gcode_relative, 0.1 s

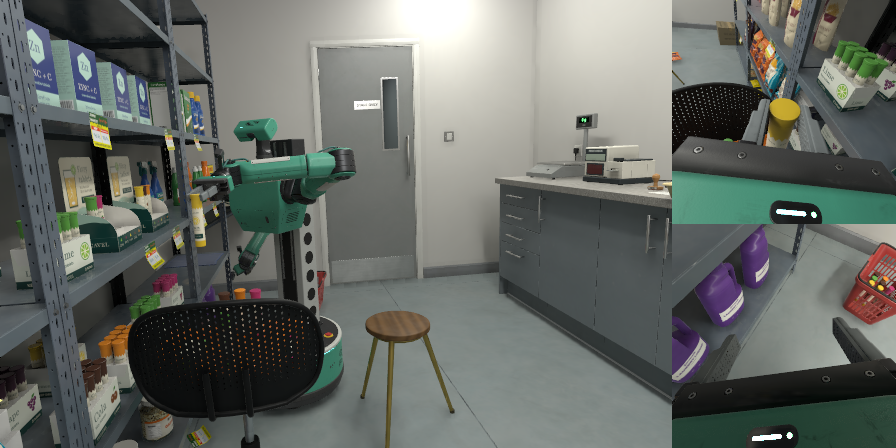R -68 -345 533, -43 -70 -56, -90 32 29, 110. L 734 367 1061, 93 28 -25, 29 -96 0, 33. Base. Camera 1530 1391 1170, -81 -56 -17, -56 83 -5

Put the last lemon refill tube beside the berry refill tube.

T2 G91 G1 X-4.1 Y-22.7 Z5.0 A0.0 B0.0 C-0.6 S28.1
